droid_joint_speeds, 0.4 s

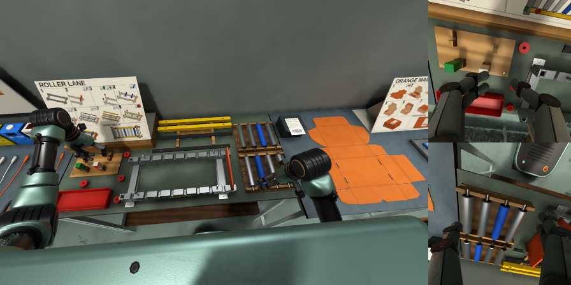R joints -19 19 140 17 -107 -93, 332 -269 130, 21 0 -98, -30 95 -6, 126, tips 0 -75 146, 12 74 147, -12 74 147. L joints 22 37 80 35 -104 90, 503 484 122, 0 0 -100, 11 -99 0, 36, tips 0 27 145, 12 -26 146, -12 -26 147. Torso joints 891. Base. Camera 122 -4 731, 56 -5 -83, -8 -100 0

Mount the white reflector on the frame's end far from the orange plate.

[0.00, 0.01, 0.00, 0.01, 0.00, 0.01, 0.00, 0.000, 0.000, 0.000, 0.000, 0.000, 0.000, 0.000, 0.000, 0.000, -0.18, 0.22, -0.15, 0.22, 0.27, -0.29, 0.72, 0.000, 0.000, 0.000, 0.000, 0.000, 0.000, 0.000, 0.000, 0.000, 0.000, 0.000, 0.000, 0.000]
